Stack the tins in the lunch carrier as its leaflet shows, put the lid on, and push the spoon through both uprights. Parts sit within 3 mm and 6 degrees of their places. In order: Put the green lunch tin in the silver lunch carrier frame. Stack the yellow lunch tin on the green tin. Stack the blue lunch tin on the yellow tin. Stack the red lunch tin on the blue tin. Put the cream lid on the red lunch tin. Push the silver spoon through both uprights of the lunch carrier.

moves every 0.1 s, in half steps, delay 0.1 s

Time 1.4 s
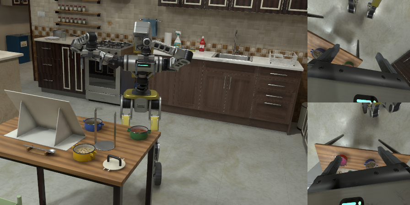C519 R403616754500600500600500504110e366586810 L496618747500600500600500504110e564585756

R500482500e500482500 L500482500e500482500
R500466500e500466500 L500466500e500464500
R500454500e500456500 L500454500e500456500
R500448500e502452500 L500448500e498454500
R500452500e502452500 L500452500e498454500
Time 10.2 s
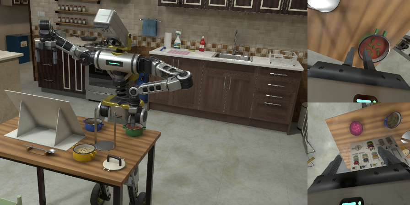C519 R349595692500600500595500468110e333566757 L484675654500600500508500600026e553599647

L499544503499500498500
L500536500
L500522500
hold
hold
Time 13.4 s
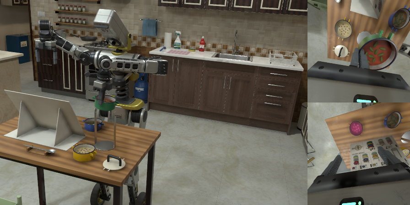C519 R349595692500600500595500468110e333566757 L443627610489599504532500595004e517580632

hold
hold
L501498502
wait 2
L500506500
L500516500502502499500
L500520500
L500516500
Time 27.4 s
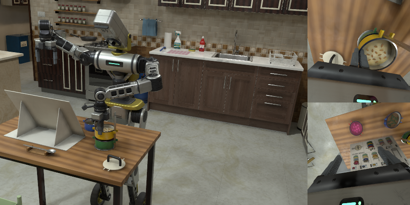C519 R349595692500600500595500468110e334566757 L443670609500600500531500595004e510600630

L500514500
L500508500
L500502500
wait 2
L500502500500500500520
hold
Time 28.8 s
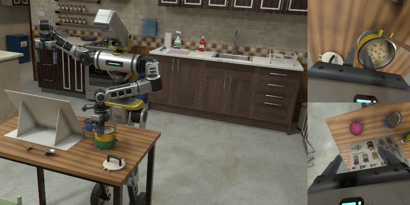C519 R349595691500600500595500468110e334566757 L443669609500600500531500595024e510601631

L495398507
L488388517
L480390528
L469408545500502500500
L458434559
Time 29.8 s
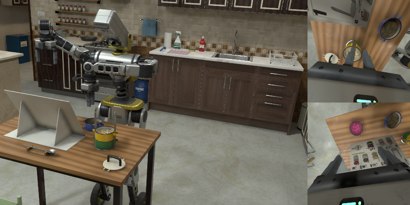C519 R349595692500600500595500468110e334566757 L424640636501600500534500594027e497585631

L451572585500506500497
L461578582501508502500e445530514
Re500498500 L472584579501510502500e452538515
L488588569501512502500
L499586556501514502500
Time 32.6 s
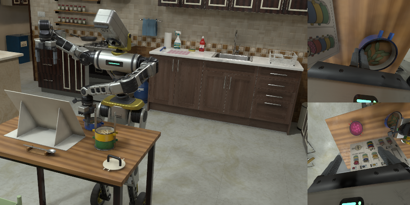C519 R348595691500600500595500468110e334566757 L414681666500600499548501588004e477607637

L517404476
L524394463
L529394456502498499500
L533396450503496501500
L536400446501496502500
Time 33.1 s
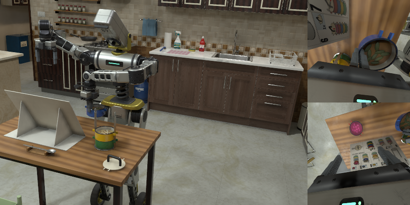C519 R348595692500600500595500468110e334566757 L420655657499600500548500588004e486593633

L537404441501496502500
L538408434501496502500
L538416425502494504500
L541428417503492505500
L543446407504490504500
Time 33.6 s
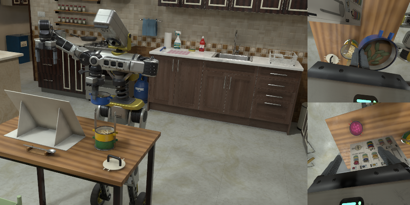C519 R348595692500600500595500468110e334566757 L431630639496600501543501590004e503582631

L542464401504490504500
L536490402504490507500
L528510410504488507500
L520518434502490504500
L512516458501494502500
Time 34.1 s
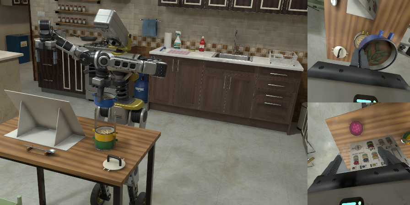C519 R349595691500600500595500468110e334566757 L442625613490599503534500594004e515582632

L506508481
hold
hold
L498498501
L498498501503500501500
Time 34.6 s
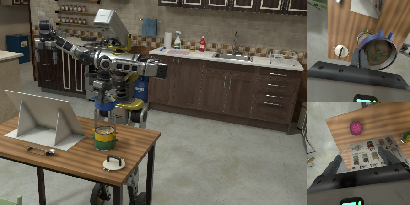C519 R349595692500600500595500468110e334566757 L443627610489599503533501594004e516584631

L500498500
hold
hold
L501506502
L501514502
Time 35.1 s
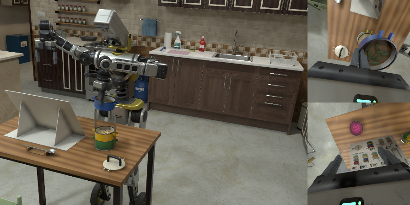C519 R349595691500600500595500468110e334566757 L443627609488599504533500594004e516584631

L501518502502502499500e500500500
L501516502501502497500
L504512498499500494500
L505510497498500492500
L504508500497500490500
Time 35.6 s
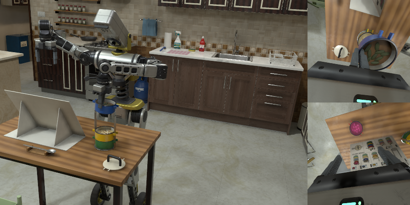C519 R349595692500600500595500468110e334566757 L443632609491600503533500594004e516585631

L499508503496500488500
L496514502497500490500
L496522502498500492500
L496536502
L498546501501500497500
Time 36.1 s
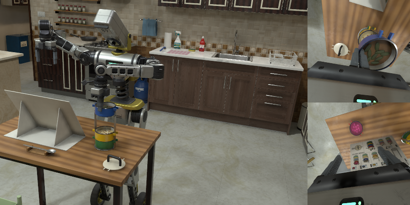C519 R349595691500600500595500468110e334566757 L443637609500600500533500594004e512585631

L501556502
L501564502
L501564502
L500558500
L500542500
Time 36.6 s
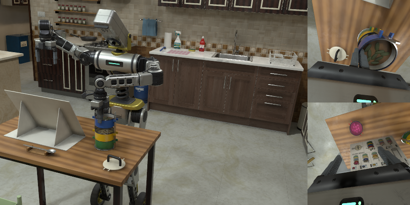C519 R349595691500600500595500468110e334566757 L443654610501600500533500594004e511593630

L501526502
L501516502
L501514502
L500508500
hold
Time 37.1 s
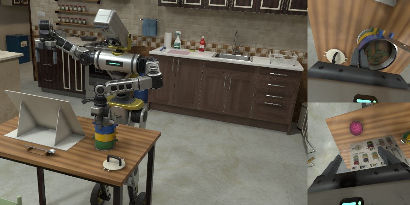C519 R349595691500600500595500468110e334566757 L443661610500600500533500594004e511597630

hold
L500500500500500500520
hold
hold
hold
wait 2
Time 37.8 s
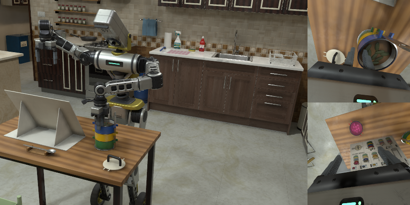C519 R349595692500600500595500468110e334566757 L443661610500600500533500594024e511597630

R498508501500512500500 L501482502
R497518504500526500493e500506509 L503462501
R496530506500538500500e505498520 L518460491
R495538507500550500487e510494524 L538470481
R495544507500558500500e504508521 L564482468
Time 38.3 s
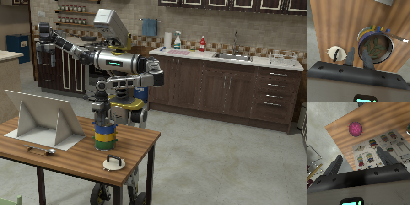C519 R348600692500600500585500447097e334566760 L446654608500600500533500594024e513594630

R493546508500562500495e496524515 L590494461
R494548510500562500500e493532513 L606502471
R494548510500562500493e496524515 L614506485
R494550510500562500500e500518518 L615508502
R493552508500562500494e502514517 L615512516
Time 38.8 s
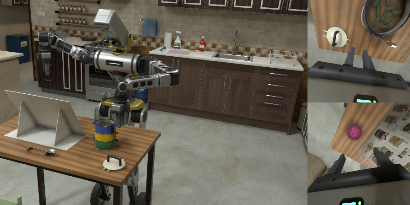C519 R346614695500600500541500409085e334571764 L473654602500600500533500594024e533593635

R493552508500562500500e505504515 L613512524
R493552508500564500493e510490515 L611512529
R493554508501564502500 L604512533
R491558509501562502492 L591510530
R491562509500562500500 L566506525
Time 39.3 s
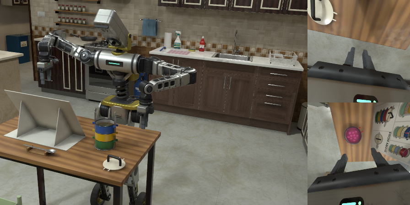C519 R344629697500600500481500402064e335571768 L503657610500600500533500594024e558594652

R491564509500562500491 L542504517
R488568508500562500500 L521502507
R488576508500562500487
R487590506498562501500
R486600507498562501488
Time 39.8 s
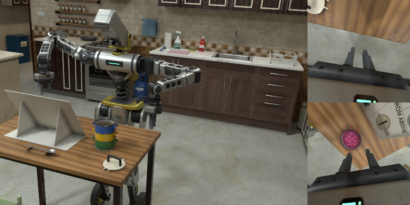C519 R341649699500600500429500430042e335570768 L511658613500600500533500594024e565595660

R486600507500558500500
R487592506500552500496
R491572504501538502500
R495546503501524502500
R498522501500512500500
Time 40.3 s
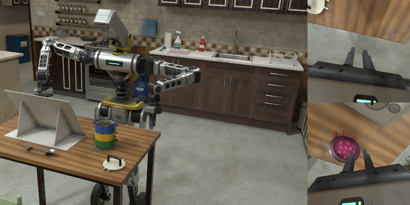C519 R338673701500600501405500469026e330581763 L511658613500600500533500594024e565595660

R498506501
hold
hold
hold
R499520498
R499540498498502501500
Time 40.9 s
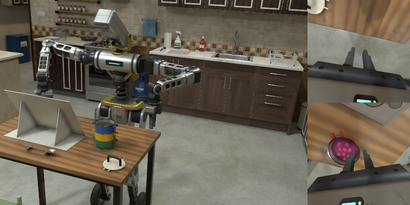C519 R337675701500600500404500473026e330583762 L511658613500600500533500594024e565595660

R500544500
R500536500
R500520500
R500506500
hold
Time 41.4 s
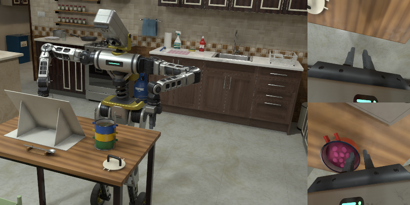C519 R337684701500600500404500473026e329590761 L511658613500600500533500594024e565595660

R500500500500500500474
hold
hold
hold
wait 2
R502476499
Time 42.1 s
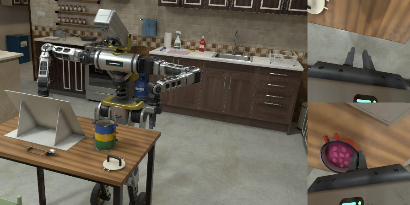C519 R337684701500600500404500473004e329590761 L511658613500600500533500594024e565595660

R506450495500498500500
R525424478499488498500
R546412463498480496500
R565416447500472496500
R579430435500466496500
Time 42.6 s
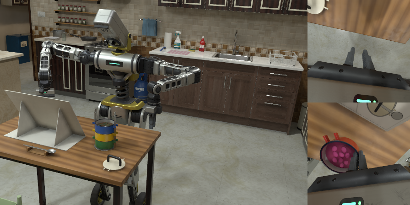C519 R343669697500600499406500465004e330585762 L511658613500600500533500594024e565595660

R586442430497462495500
R588448426497462495500e505642394
R590448426497464495500e513600370
R590448426496464496500e515544365
R590448426496464496500e514498368
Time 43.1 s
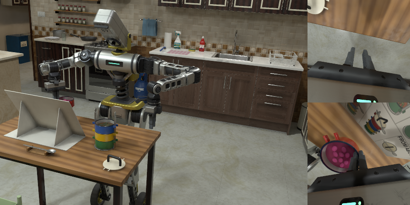C519 R366653678505600498424502435004e330618739 L511658613500600500533500594024e565595660

R590448426496466496500e517466373
R591450423496468496500e523448381
R591452423496470496500e531434388
R588452422496472496500e540426397
R588454422496476496500e551422405
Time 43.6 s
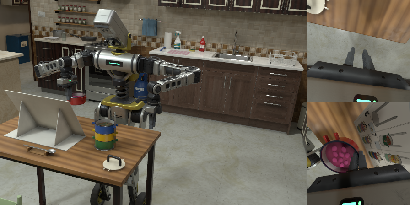C519 R392639657508600497449501414004e337609704 L511658613500600500533500594024e565595660

R589456419496478496500e561438413 L500500500498500501500
R588458417496482497500e578458414
R587462416498488496500e587468423 Le500502500
R587466411498492496500
R587468409
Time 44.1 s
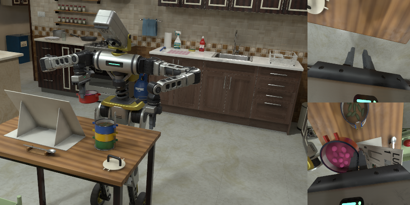C519 R417628635510599496466500406004e357594680 L511658613500600500533500594024e565595660

R586476412
R579486418
R569498427
R545512451
R522522473
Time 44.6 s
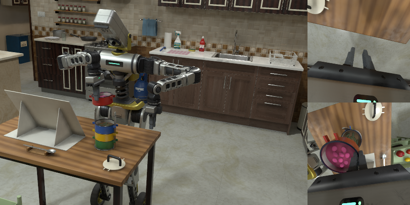C519 R440624613511599496468500405004e387587667 L511658613500600500533500594024e565595660

R505516488
R501504497
hold
hold
hold
R497508499504500498500
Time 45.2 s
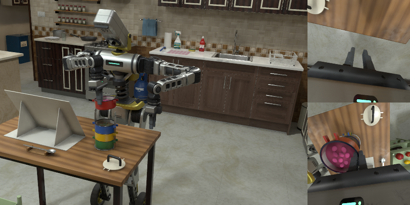C519 R443627609511599495468499405004e391588666 L511658613500600500533500594024e565595660

R497518499
R500520500504502498500
R500516500
R496514502504500503500
R493510504504498509500
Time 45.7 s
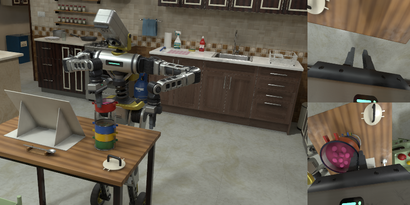C519 R443631609512599497467501406004e391590666 L511658613500600500533500594024e565595660

R496508502505500511500
R501508502505500511500
R503514501503500510500
R504520500502500508500
R504530500
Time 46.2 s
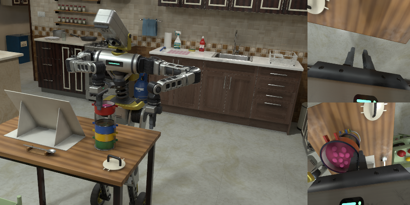C519 R442635609503600500467501406004e397590666 L511658613500600500533500594024e565595660

R503538501503500501500
R500542500
R500540500
R500532500
R500522500
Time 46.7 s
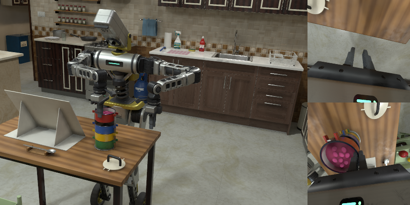C519 R443646609501600501467501405004e398595666 L511658613500600500533500594024e565595660

R500516500
R500514500
R500508500
hold
hold
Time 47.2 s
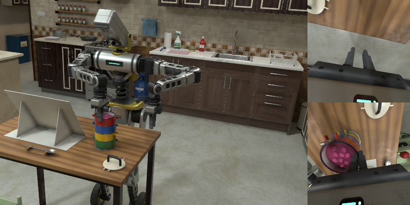C519 R443650609501600501467501406004e398598666 L511658613500600500533500594024e565595660

R500498500
hold
hold
hold
R500502500500500500520
R501502502
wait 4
R500480500 L484504486500502500505
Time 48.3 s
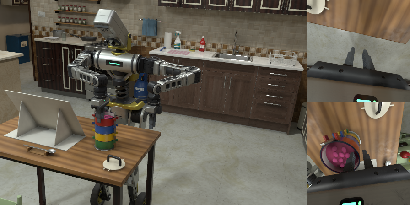C519 R443651609500600501467501406024e398598666 L511658613500600500533500594024e565595660

R497458504 L463510467502506499500
R480444514 L440518447502510499500
R461438529 L424524433500512500504
R438442547 L415528424500512500500
R424450563 L411532422500510500500
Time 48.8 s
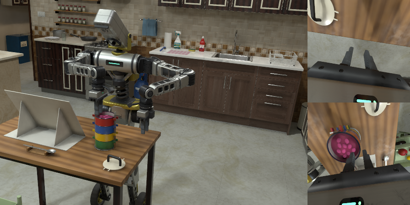C519 R439639613500600500467501406024e391593666 L499662602500600501540499592033e554596648

R416456569 L409536421498508501500
R414460570e399474544 L409536422498508501504
R413464573e401462557 L416536426
R413466575e409460564 L424532433498502501500
R413470577e416474569 L444526450
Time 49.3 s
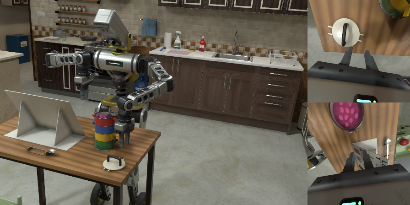C519 R416627631501600500467500406024e362586677 L475671580500600502546498589037e522602632

R416472578e420488576 L463518467
R417474580e427478586 L483510484
R415478581e431482595 L495502494
R416482582e439496598
R419486583e447506600
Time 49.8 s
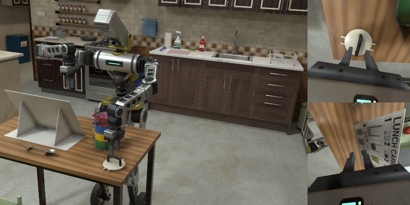C519 R392619652501600500467500406024e339580699 L466675572500600501547499588037e505606631

R425490578e456508600
R433494572e468512592
R449498555
R468498534 L500500500500502500500
R486500516
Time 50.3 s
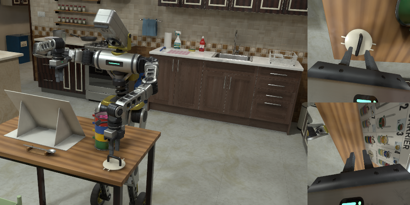C519 R372617672501600500467500406024e328583725 L466675572500600501547500588037e505606631

R496500504
hold
hold
R500500500
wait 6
L499522498
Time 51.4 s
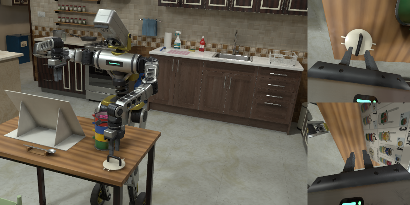C519 R370617674500600501467501406024e328583727 L466675572500600501547500588037e505606631

L499540498500498500500
L499544498
L500538500
L500522500
hold
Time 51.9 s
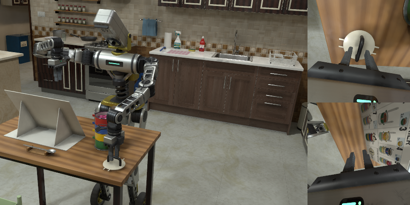C519 R370617674500600501467501406024e328583727 L466684572500600501547499588037e501611632

L500500500
L500500500499500498463
hold
hold
hold
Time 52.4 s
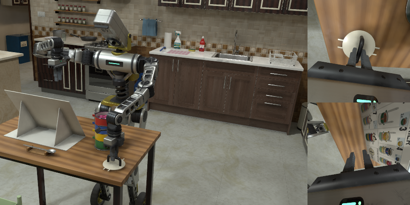C519 R370617674500600501467501406024e328583727 L466685572501600500547499588011e500611632

hold
hold
L498480501500498500500
L493458504500492500500
L481432507501476502500
L468414512502460504500
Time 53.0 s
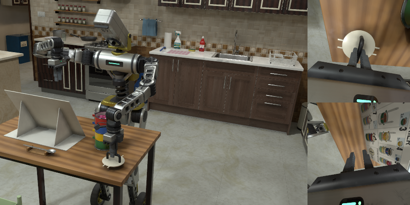C519 R370617674500600501467501406024e328583727 L465679573501600500542499591011e502609632

L455398518502448504500
L451392527504442503500
L452392533504438503500
L456396538504434504500
L462406544504434504500e506448499
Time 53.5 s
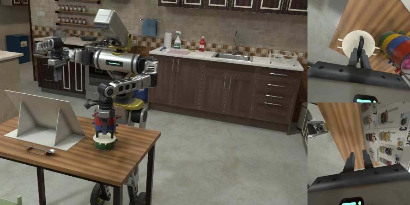C519 R370617674500600501467501406024e328583727 L452650579497600502490498599011e504595630

L467414550506434504500
L472426561506434504500
L480438571506434504500
L490452583508434503500
L499466592510436502500
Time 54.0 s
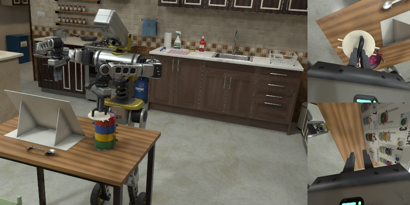C519 R370617674500600501467501406024e328583727 L444629596492600503433492574011e509584631

L507484599510440502500
L514500598508446503500
L516508577505460502500
L513510552504476500500
L505508524504490500500
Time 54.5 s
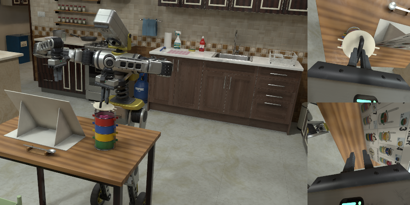C519 R371617674500600501467501406024e328583727 L447627620488599504407488534011e523581633

L501504506
hold
hold
hold
L501508502
L499516503
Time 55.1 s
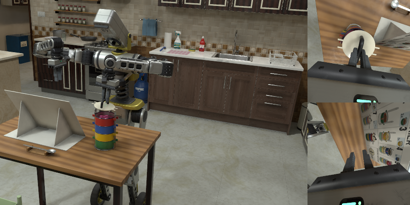C519 R370617674500600501467501406024e328583727 L447628622488599505406487532011e524582633

L499518503
L500516500
L504514498500500496500
L505512497497500490500
L504510498496500488500
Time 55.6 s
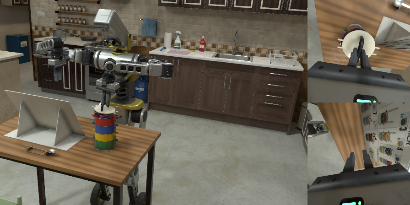C519 R371617674500600501467501406024e328583727 L448633622490599505406489532011e524584633

L500510500495500489500
L496516502496500491500
L495520503498500492500
L496520502
L498516501499500498500
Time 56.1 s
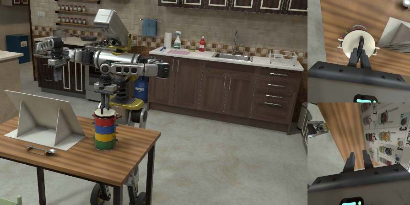C519 R370617674500600501467501406024e328583727 L447637622500600502405499532011e519584632

L500512500
L500510500
hold
hold
hold
L500500500500500500525
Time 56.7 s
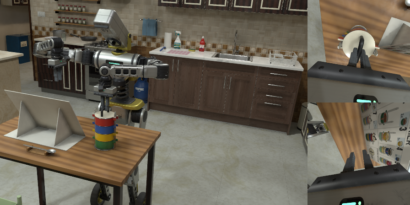C519 R370617674500600501467501406024e328583727 L447640622500600501405500532011e518585632

hold
hold
hold
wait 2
L500482500e496484502
L503460501500500500504
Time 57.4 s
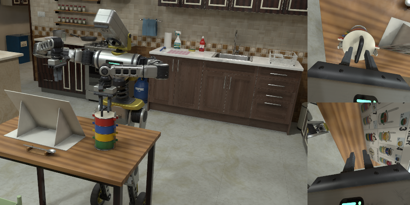C519 R370617674500600501467501406024e328583727 L447640622500600501405500532036e518585632

L515438499
L531426495500500500507
L546426493
L553436494500500500508
L545456495
